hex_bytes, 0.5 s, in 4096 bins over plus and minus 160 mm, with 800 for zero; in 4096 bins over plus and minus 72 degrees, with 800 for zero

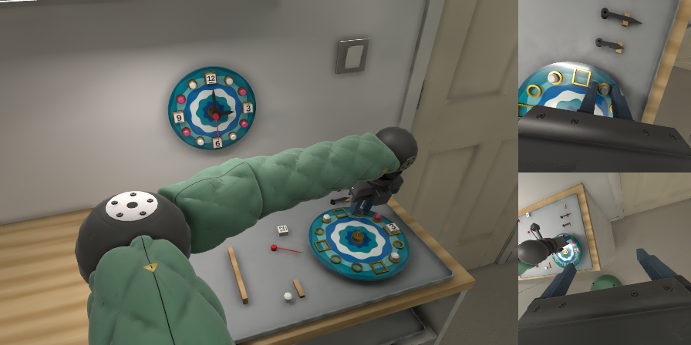R 539 232 586, -26 93 28, 94 17 30, 110. L 235 533 620, -9 95 28, 96 0 29, 25. Camera 583, -1 57 82, 100 2 0

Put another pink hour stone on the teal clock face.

7FD7FF7FC8008008000009455A76AB7FE7D47FFC52
